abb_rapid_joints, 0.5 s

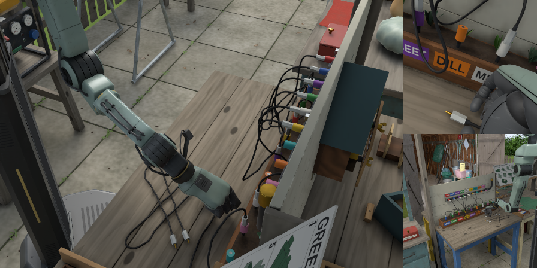R joints 64 14 71 29 -53 -21, 431 -461 19, 23 18 -96, 66 -75 2, 15, tips 22 32 129, 23 80 131, 8 52 90, -13 48 80. Torso joints 822. Base. Camera 163 -1175 980, 21 70 -68, 96 -29 0
MoveAbsJ [64.2,13.8,70.9,28.8,-53.3,-21.0], vmax, fine, tool0;
g_MoveTo 14.8;
Set_thumb [22.1,32.3,128.5];
Set_index [23.1,80.2,130.5];
Set_middle [8.3,52.2,89.7];
Set_ring [-13.4,48.2,79.9];
Set_torso [822.1];
Set_base [0.0,0.0,0.0];

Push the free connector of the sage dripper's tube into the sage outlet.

MoveAbsJ [63.9,15.5,64.5,30.5,-49.0,-23.6], vmax, fine, tool0;
g_MoveTo 6.3;
Set_thumb [22.1,37.2,128.5];
Set_index [24.1,70.7,130.6];
Set_middle [8.3,52.3,89.8];
Set_ring [-13.5,48.2,80.0];
